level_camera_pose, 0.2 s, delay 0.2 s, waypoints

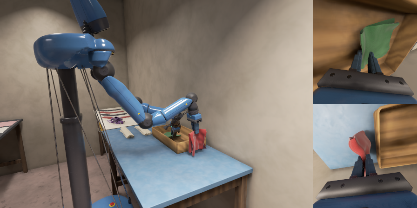R 242 382 1096, 13 99 5, -42 1 91, 11. L 119 501 1376, -9 85 52, -28 -52 81, 22. Base. Camera 541, -1 17 99, 100 4 0
R561595524513599505458501591011 L530625594491585552472448581022 B500500500

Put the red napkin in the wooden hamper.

R561595524512599505458500591009 L530624593492585552472448581022
